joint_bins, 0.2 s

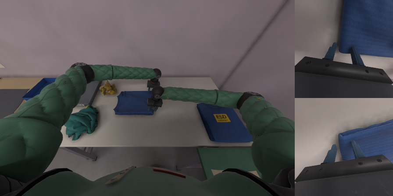R joints 62 39 -88 117 -116 78 78, 604 -41 42, 0 15 -99, -1 99 15, 46. L joints 79 16 -102 82 77 -80 -111, 812 -41 42, 1 14 -99, 0 99 14, 44. Torso joints 767. Base. Head 0 49. Camera 144 -2 722, 65 0 -76, 0 -100 0

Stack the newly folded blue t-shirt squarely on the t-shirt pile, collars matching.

125 125 127 124 125 127 129 108 125 129 127 127 126 130 128 103 128 128 128 128 128 128
